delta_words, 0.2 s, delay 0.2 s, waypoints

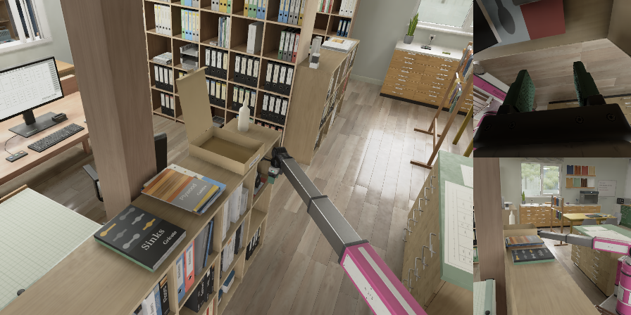R 297 1167 1510, -6 100 3, 46 0 89, 56. Camera 1891, 4 56 82, 100 -7 0

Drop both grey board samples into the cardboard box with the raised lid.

R left 27 down 1 away 15 tipnear 1 cw 2 tipright 3
